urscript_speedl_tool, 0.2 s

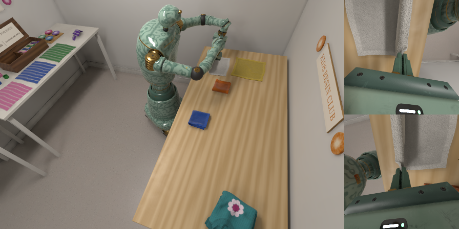R 234 990 1252, -14 96 26, 96 19 -19, 3. L 302 992 1448, -27 96 -11, -86 -20 46, 2. Base. Camera 1894, -7 80 60, 100 8 0

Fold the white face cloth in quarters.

speedl(in_tool([-0.007, 0.059, 0.000, 0.03, 0.05, 0.24]), a=5) # right
rq_move(253) # right
speedl(in_tool([-0.009, -0.058, 0.001, -0.01, 0.04, -0.26]), a=5) # left
rq_move(252) # left
set_base([0.000, 0.000, 0.00])
